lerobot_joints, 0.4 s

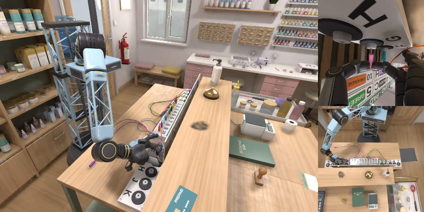R joints 29 72 -7 66 75 77 133, 878 -233 68, 44 79 -43, -87 48 0, 3, tips 0 -15 158, 30 95 176, 0 12 160, -30 95 176. Torso joints 594. Camera 1168 -727 682, -46 72 -52, 83 56 4
{"j1.pos": 29.2, "j2.pos": 71.9, "j3.pos": -6.9, "j4.pos": 65.9, "j5.pos": 75.3, "j6.pos": 77.4, "j7.pos": 133.2, "grip.pos": 2, "thumb_x.pos": 0.0, "thumb_y.pos": -14.7, "thumb_z.pos": 157.7, "index_x.pos": 30.3, "index_y.pos": 95.2, "index_z.pos": 175.9, "middle_x.pos": 0.0, "middle_y.pos": 11.9, "middle_z.pos": 159.9, "ring_x.pos": -30.3, "ring_y.pos": 95.3, "ring_z.pos": 176.1, "t1.pos": 593.9}

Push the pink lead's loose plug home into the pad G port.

{"j1.pos": 29.6, "j2.pos": 72.2, "j3.pos": -7.0, "j4.pos": 65.7, "j5.pos": 75.1, "j6.pos": 77.5, "j7.pos": 133.0, "grip.pos": 0, "thumb_x.pos": 0.0, "thumb_y.pos": -7.1, "thumb_z.pos": 153.6, "index_x.pos": 30.3, "index_y.pos": 94.9, "index_z.pos": 176.0, "middle_x.pos": 0.0, "middle_y.pos": -0.3, "middle_z.pos": 152.8, "ring_x.pos": -30.3, "ring_y.pos": 95.5, "ring_z.pos": 176.1, "t1.pos": 593.7}
